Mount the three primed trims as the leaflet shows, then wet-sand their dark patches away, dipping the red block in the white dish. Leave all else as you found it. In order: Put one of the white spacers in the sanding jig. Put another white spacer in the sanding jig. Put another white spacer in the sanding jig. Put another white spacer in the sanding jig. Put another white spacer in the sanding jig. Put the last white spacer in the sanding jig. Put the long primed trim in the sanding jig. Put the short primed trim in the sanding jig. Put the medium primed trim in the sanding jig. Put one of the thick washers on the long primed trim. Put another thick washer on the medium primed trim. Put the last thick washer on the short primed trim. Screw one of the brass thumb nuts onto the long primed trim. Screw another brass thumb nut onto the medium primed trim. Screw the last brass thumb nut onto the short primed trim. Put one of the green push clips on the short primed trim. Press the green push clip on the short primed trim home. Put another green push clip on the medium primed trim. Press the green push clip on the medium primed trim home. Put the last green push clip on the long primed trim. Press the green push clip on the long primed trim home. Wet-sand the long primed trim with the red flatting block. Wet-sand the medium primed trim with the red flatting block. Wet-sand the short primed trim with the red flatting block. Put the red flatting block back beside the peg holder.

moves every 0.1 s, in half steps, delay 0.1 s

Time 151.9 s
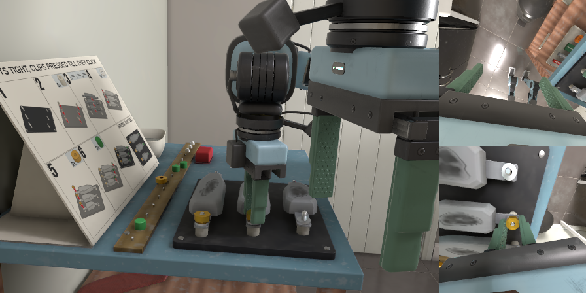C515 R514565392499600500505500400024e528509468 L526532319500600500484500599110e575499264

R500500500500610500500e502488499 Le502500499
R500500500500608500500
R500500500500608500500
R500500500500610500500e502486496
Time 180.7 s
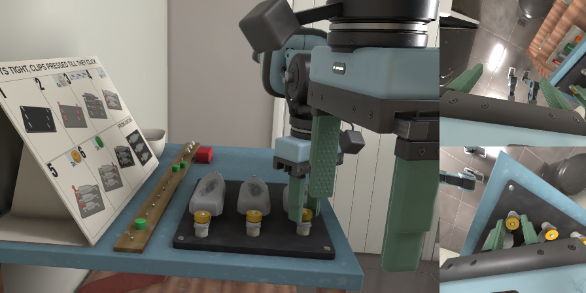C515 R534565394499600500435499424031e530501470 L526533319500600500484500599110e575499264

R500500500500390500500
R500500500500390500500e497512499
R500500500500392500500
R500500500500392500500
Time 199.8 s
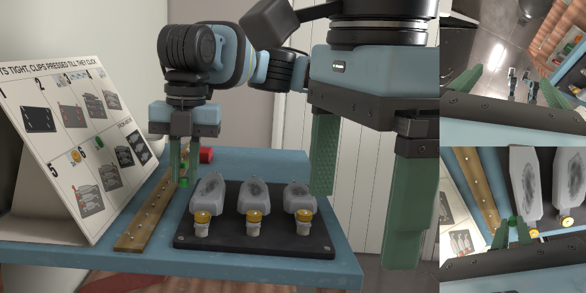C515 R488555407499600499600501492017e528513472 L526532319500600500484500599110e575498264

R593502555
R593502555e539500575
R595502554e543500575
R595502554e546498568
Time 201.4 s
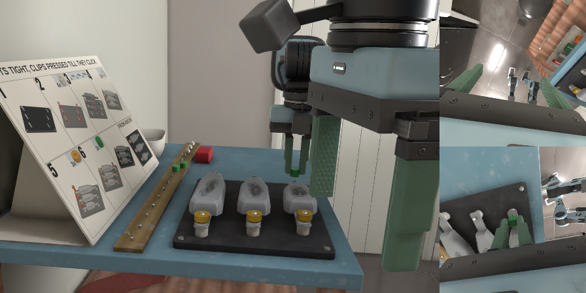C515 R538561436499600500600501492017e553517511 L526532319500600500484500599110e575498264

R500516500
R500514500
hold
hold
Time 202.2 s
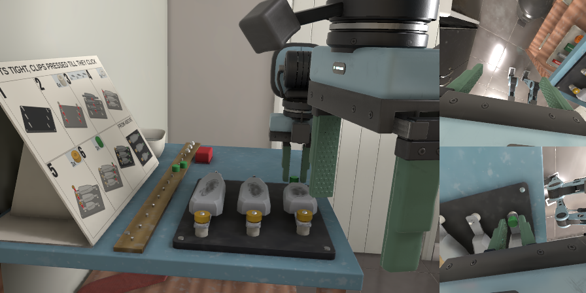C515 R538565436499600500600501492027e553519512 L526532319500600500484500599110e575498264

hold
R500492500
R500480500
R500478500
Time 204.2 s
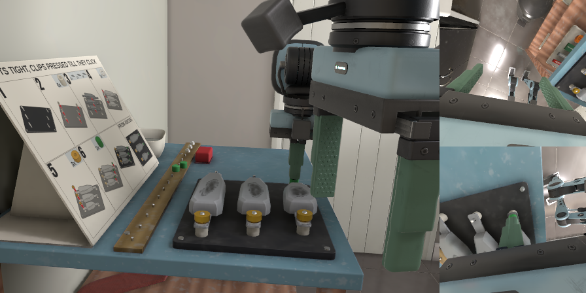C515 R538563436498600500600502492000e553518512 L526532319500600500484500599110e575498264

hold
hold
R500508500
R493488504
R462474519
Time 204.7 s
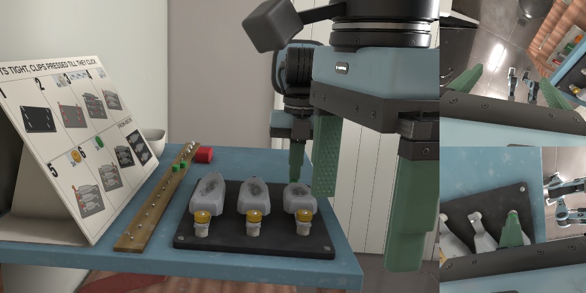C515 R537563436499600500600501492000e553518511 L526533319500600500484500599110e575498264

R429472538500500500528
R412484548
R404494551
R404498551e500496500
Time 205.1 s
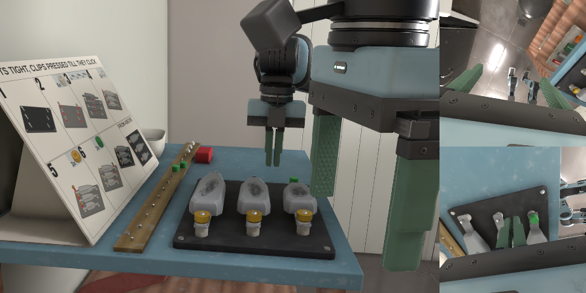C515 R525558443500600500600500492012e555518513 L526532319500600500484500599110e575498264

R405500549
R405500549
R404500551
R404500551
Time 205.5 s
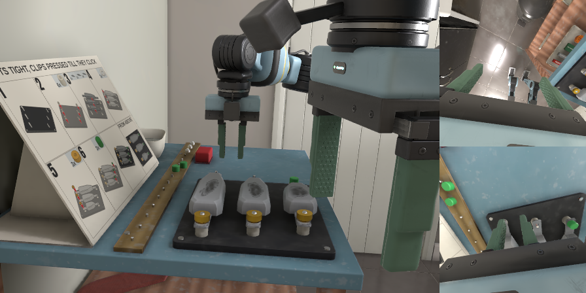C515 R501558456500600500600500492028e552518511 L526532319500600500484500599110e575498264

R405500549
R408504546
R415510543e471494469
R441520530
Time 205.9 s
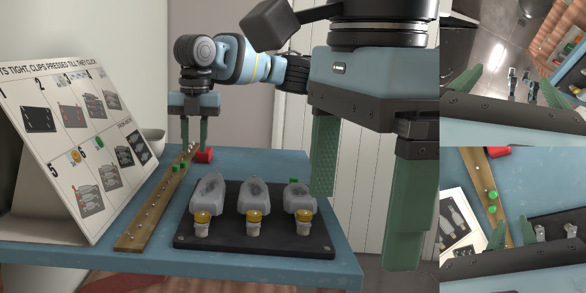C515 R481559466501600499600499492028e546518504 L526532319500600500484500599110e575498264

R468524514
R488516503
hold
hold
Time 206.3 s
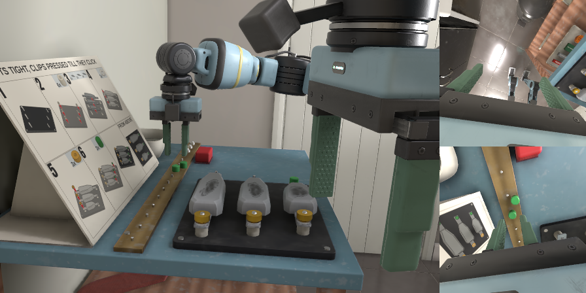C515 R475562469500600499600500492028e544519502 L526532319500600500484500599110e575499264

hold
hold
R498518501
R498536501
R500540500
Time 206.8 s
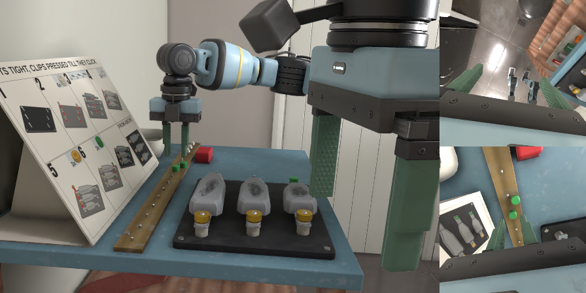C515 R475565469500600500600500492028e544520503 L526532319500600500484500599110e575499264

R500530500
R501516502
hold
R500500500
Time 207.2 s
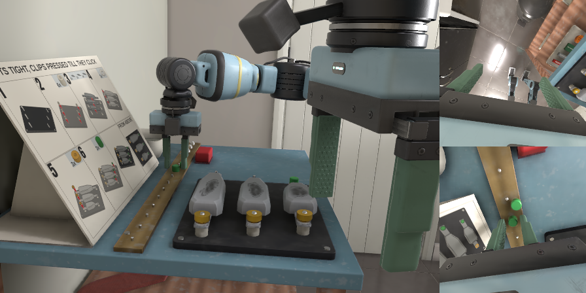C515 R475570469500600500600500492028e544522503 L526532319500600500484500599110e575499264

R500500500498500501472
hold
R500500500500500500500
hold
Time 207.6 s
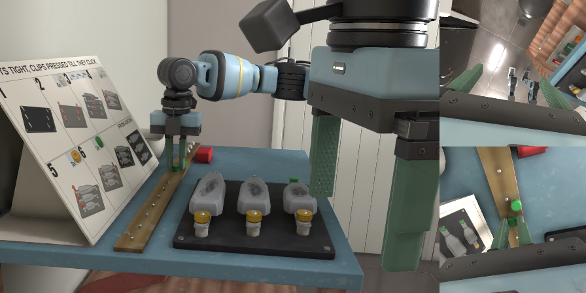C515 R475570469499600499600501492017e545522503 L526532319500600500484500599110e575499264

R500498500
R500480500
R503458498
R518440488
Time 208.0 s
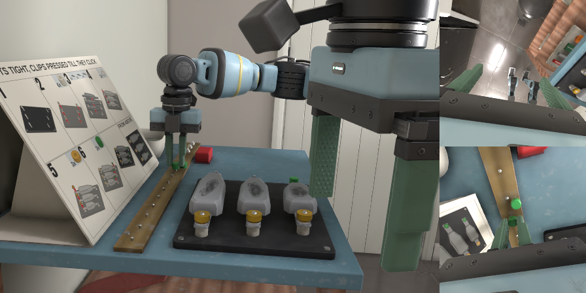C515 R475567469499600499600501492017e545521503 L526532319500600500484500599110e575499264

R538434474
R561452461e522480521
R577478450e523486523
R584494446
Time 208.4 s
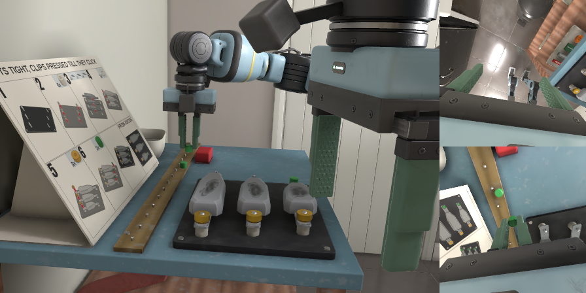C515 R485556463498600500600501492017e547517506 L526532319500600500484500599110e575498264

R586502444
R586502444
R587502446
R582504447
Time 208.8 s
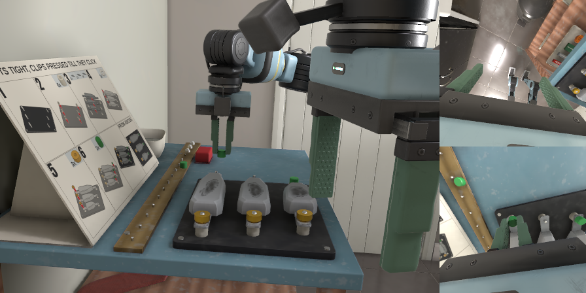C515 R504556451498600500600501492017e551517510 L526532319500600500484500599110e575498264

R576506451
R553510464
R530516480e499498498
R512512492
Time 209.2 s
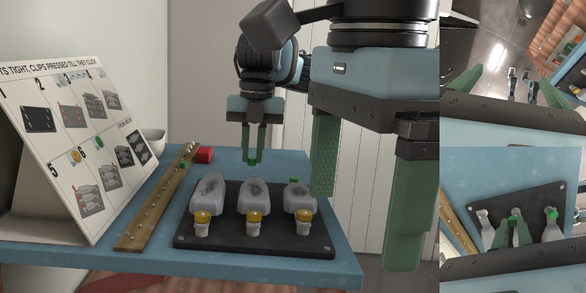C515 R517557442499600500600501492017e552518510 L526532319500600500484500599110e575498264

hold
hold
R500512500
R500522500
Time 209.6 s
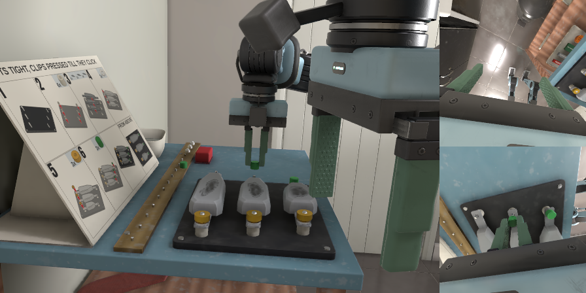C515 R518559442499600500600501492017e552517510 L526532319500600500484500599110e575498264

R500522500
R500518500
R500514500
R500512500
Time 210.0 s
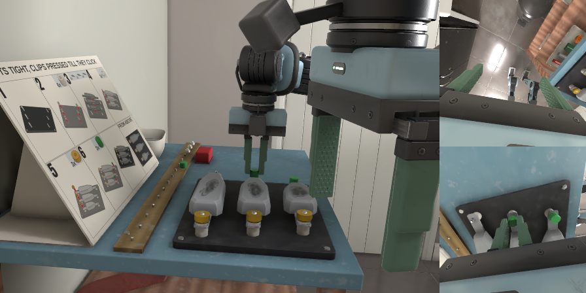C515 R518563442499600500600501492017e552519511 L526532319500600500484500599110e575498264

R500508500
R500504500500500500510
R500504500500500500508
hold
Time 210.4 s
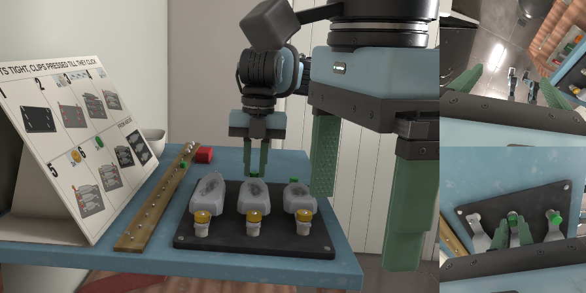C515 R518565441499600500600501492025e552520511 L526532319500600500484500599110e575498264

hold
R500498500
R500486500
R500476500
R500482500
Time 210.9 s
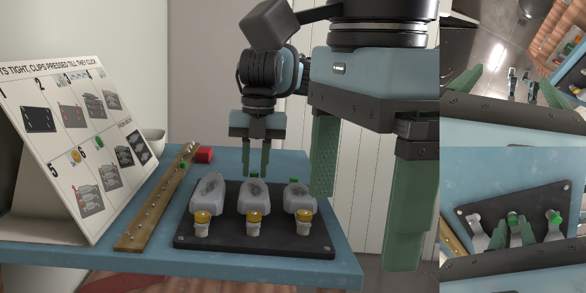C515 R518563442499600500600501492025e552519511 L526532319500600500484500599110e575498264

R500492500
R497496499
hold
R500500500
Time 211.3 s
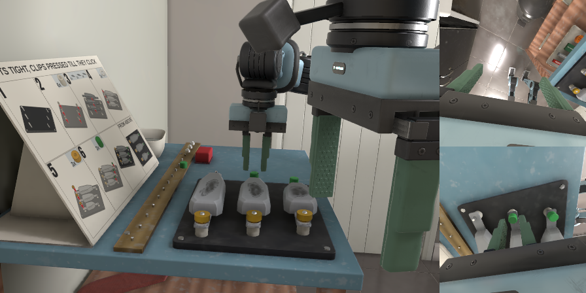C515 R518561442499600500600501492025e552518510 L526532319500600500484500599110e575498264

R500500500500500500475
R500500500
hold
hold
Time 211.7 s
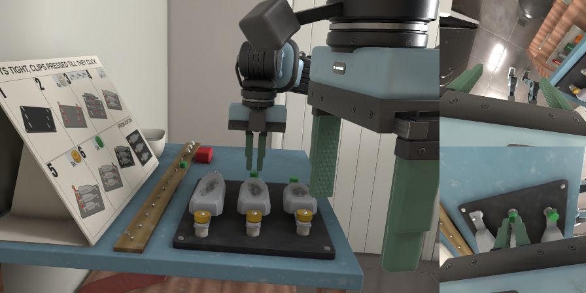C515 R518561441499600500600501492000e552518510 L526532319500600500484500599110e575498264

R500502500
R500508500
R500514500
R500518500
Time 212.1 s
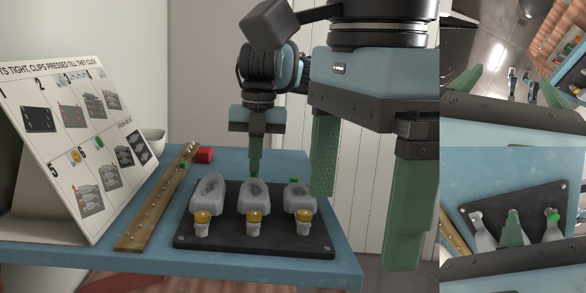C515 R518562441499600500600501492000e552519510 L526532319500600500484500599110e575498264

R500518500
R501526502
R501532502
hold
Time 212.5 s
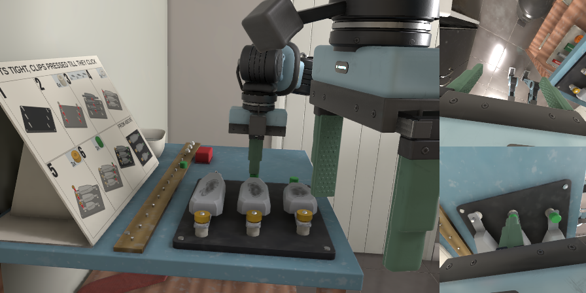C515 R518563442498600499600502492000e552519511 L526532319500600500484500599110e575498264

hold
R500512500
R496494505
R474478522
R451470545e510482508
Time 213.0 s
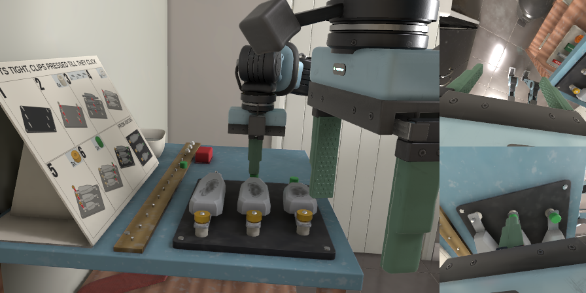C515 R517562442499600500600501492000e552519511 L526533319500600500484500599110e575498264

R437480560e510488508
R427492564500500500528
R424498566
R426500565
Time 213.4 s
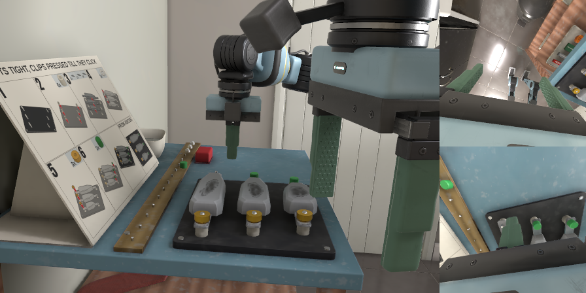C515 R505558454500600499600500492000e554518512 L526532319500600500484500599110e575498264

R428500565
R427502564
R429506563
R436512555e480496482
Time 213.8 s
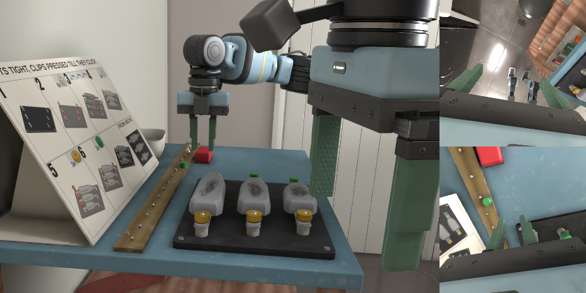C515 R488558468500600499600500492028e552518510 L526532319500600500484500599110e575498264

R457518536
R478522517
R493518504
hold
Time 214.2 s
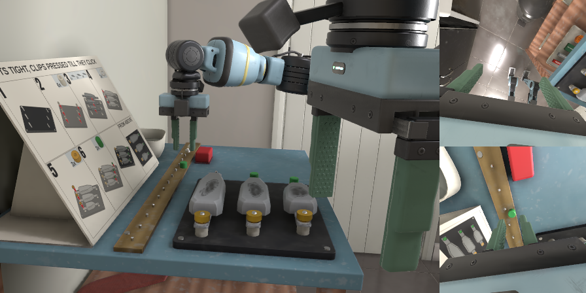C515 R479562477500600499600500492028e549519508 L526532319500600500484500599110e575498264

hold
hold
R500518500
R500534500
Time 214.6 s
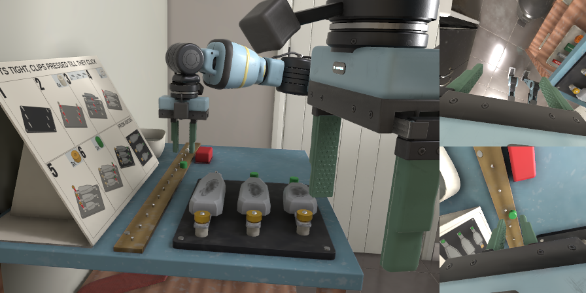C515 R479562477500600499600500492028e549519508 L526532319500600500484500599110e575498264

R500538500
R500530500
R500518500
hold
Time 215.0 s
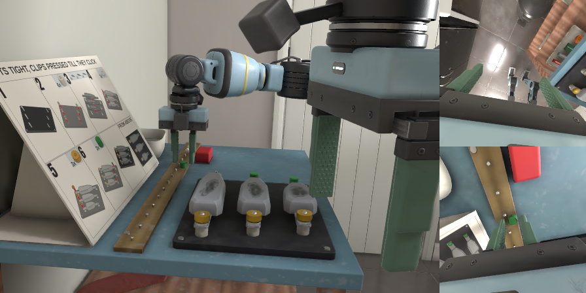C515 R479570477500600499600500492028e549522508 L526532319500600500484500599110e575498264

hold
R500500500500500500472
hold
hold
hold
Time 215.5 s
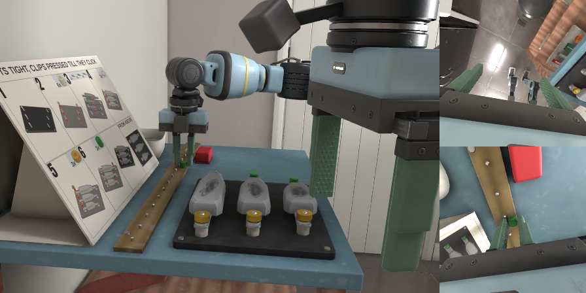C515 R479570477500600499600500492017e549522508 L526532319500600500484500599110e575498264

R500496500
R500482500
R501464497
R510444486
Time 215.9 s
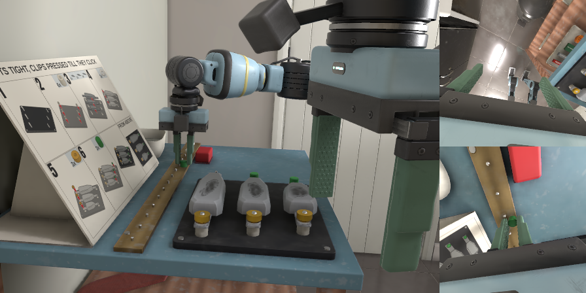C515 R479569477500600499600500492017e549522508 L526532319500600500484500599110e575498264

R520434469
R535450448e504478502
R545474431
R551490425
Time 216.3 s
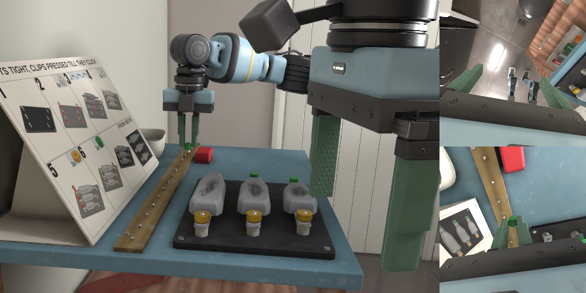C515 R483557470499600499600501492017e549517508 L526532319500600500484500599110e575498264

R551498422
R549504426
R544506434
R532510454e493500493
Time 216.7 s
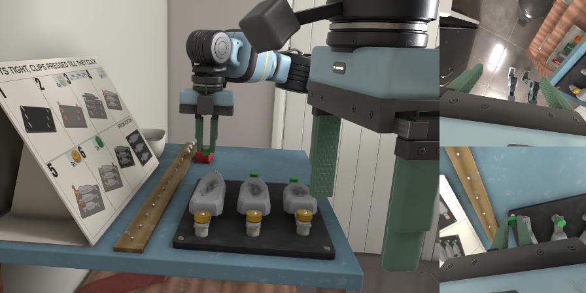C515 R494556454499600500600501492017e548517507 L526532319500600500484500599110e575498264

R516514474e499496498
R506510491
hold
hold
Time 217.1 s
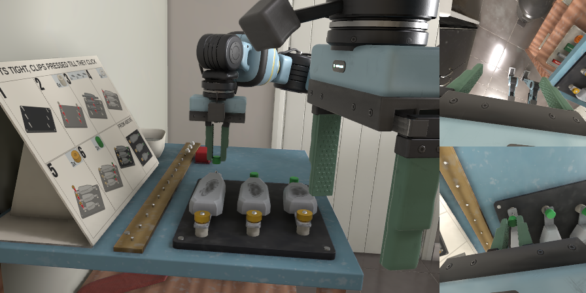C515 R499558447499600499600501492017e547517506 L526532319500600500484500599110e575498264

hold
R500510500
R500520500
R500524500
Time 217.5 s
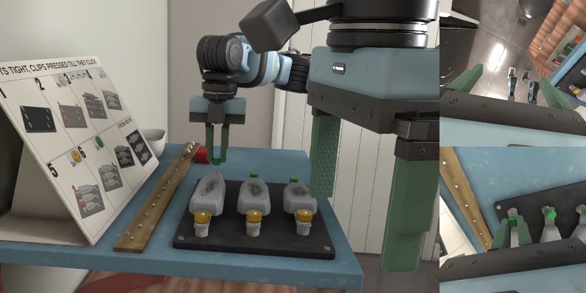C515 R499560447500600499600500492017e547518506 L526532319500600500484500599110e575498264

R499518498
R499514498
R500512500
R500508500
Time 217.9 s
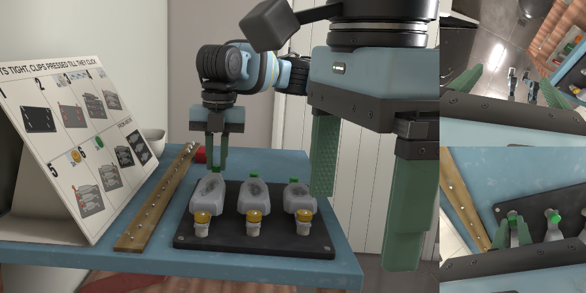C515 R499564447500600499600500492017e548519506 L526532319500600500484500599110e575498264

R500504500500500500510
R500502500500500500508
hold
R500500500
